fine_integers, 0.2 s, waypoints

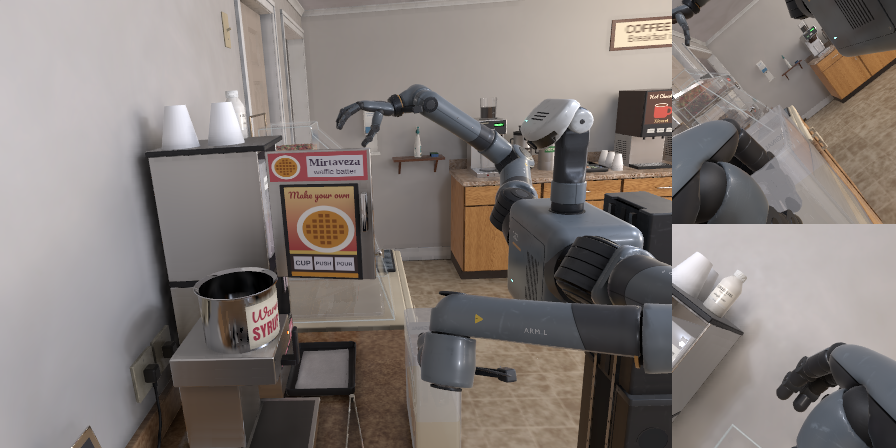R 492 -422 590, 61 11 -78, 77 12 62, 70, tips 16 3 124, 27 90 125, 6 91 125, -16 90 121. L 337 206 199, -1 -40 -92, 0 92 -40, 0, tips 16 -36 123, 24 -52 123, 6 -52 123, -13 -52 122. Camera 459 979 712, 7 -96 -27, -100 -5 -6
49155,-42176,58991,16985,20053,7118,7037,1650,326,12386,2748,8973,12486,560,9054,12479,-1646,9019,12132,33696,20568,19882,-90,-30660,6349,0,1591,-3585,12324,2392,-5168,12331,560,-5204,12329,-1302,-5221,12167

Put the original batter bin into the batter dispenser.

49100,-42242,59008,16983,20051,7127,7008,1668,399,12386,2773,8942,12488,560,9104,12481,-1630,9036,12132,33708,19963,21107,-103,-30600,6736,44,2149,-7172,10533,2293,-3671,11629,560,-4460,11909,-1208,-4549,11841
